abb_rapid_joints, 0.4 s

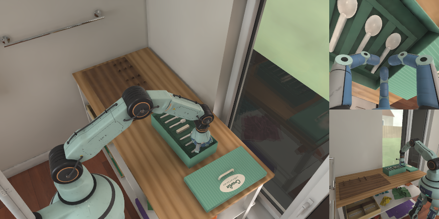R joints 98 55 74 9 53 67, -109 -615 85, -1 0 -100, -99 -17 1, 19, tips 0 -18 133, 15 9 132, -15 9 132. Torso joints 281. Base. Camera -729 -34 1274, 58 -35 -73, -52 -85 0
MoveAbsJ [97.8,54.7,74.0,9.0,52.7,67.1], vmax, fine, tool0;
g_MoveTo 19.0;
Set_thumb [0.0,-17.9,132.6];
Set_index [15.0,9.0,132.4];
Set_middle [-14.7,8.6,132.4];
Set_torso [281.1];
Set_base [0.0,0.0,0.0];

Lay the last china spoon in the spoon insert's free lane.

MoveAbsJ [97.6,55.6,74.3,9.1,51.4,67.0], vmax, fine, tool0;
g_MoveTo 18.9;
Set_index [15.3,8.8,132.4];
Set_middle [-14.6,8.6,132.5];
Set_base [0.2,0.0,0.0];
